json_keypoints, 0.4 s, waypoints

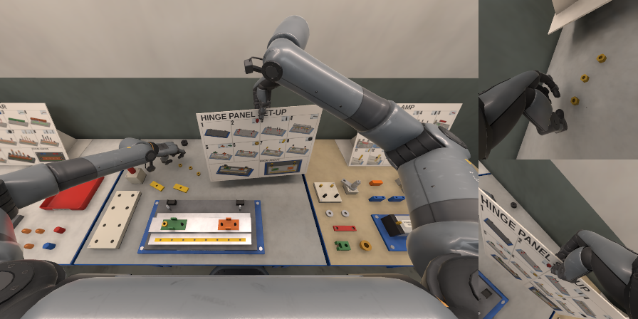R 573 -72 335, -28 -2 -96, 94 22 -28, 0, tips 17 37 123, 24 52 125, 6 50 121, -13 47 121. L 617 320 36, 19 8 -98, -67 74 -7, 14, tips 17 -25 108, 26 -67 109, 6 -44 75, -13 -40 67. Base. Head 0 52. Camera 125 -1 665, 61 0 -79, 0 -100 0
{"right": {"points": [607.1, -69.5, 450.5, 564.0, -74.6, 338.2, 582.7, -70.3, 332.6], "thumb": [17.1, 37.5, 123.1], "index": [23.9, 51.7, 125.2], "middle": [5.6, 50.2, 121.3], "ring": [-12.6, 47.3, 120.8]}, "left": {"points": [594.6, 310.5, 153.8, 605.9, 332.7, 35.2, 628.8, 307.5, 37.6], "thumb": [17.4, -25.1, 108.0], "index": [25.8, -67.4, 108.6], "middle": [5.6, -44.3, 75.1], "ring": [-13.1, -40.3, 67.1]}, "base": [0.0, 0.0, 0.000], "head": [0.000, 0.909]}

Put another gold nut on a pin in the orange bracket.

{"right": {"points": [611.9, -68.4, 393.1, 568.9, -73.4, 280.7, 587.6, -69.1, 275.1], "thumb": [21.2, 66.6, 109.1], "index": [21.8, 32.4, 116.2], "middle": [5.6, 45.4, 118.5], "ring": [-12.6, 43.1, 118.7]}, "left": {"points": [594.4, 311.0, 153.7, 605.8, 333.1, 35.0, 628.6, 308.0, 37.4], "thumb": [17.5, -25.0, 108.0], "index": [25.8, -67.5, 108.6], "middle": [5.6, -43.8, 74.4], "ring": [-13.1, -40.3, 67.2]}}
